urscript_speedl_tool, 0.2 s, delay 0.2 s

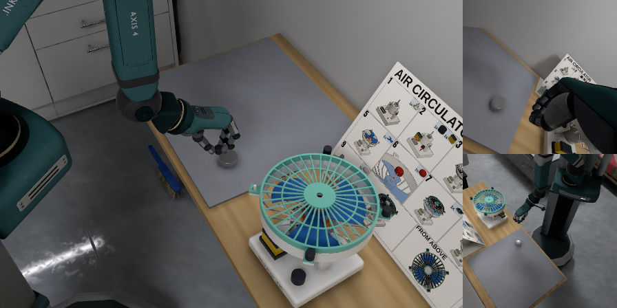R -34 769 703, 13 99 6, 92 -14 36, 7, tips 16 34 124, 21 56 125, 4 57 125. Base. Camera 926, -1 75 66, 100 1 0

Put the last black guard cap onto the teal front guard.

speedl(in_tool([-0.198, 0.048, -0.103, -0.03, -0.08, 0.46]), a=5)
rq_move(255)
set_thumb([0.000, 0.000, 0.000])
set_index([0.000, 0.000, 0.000])
set_middle([0.000, 0.000, 0.000])
set_base([0.000, 0.000, 0.00])
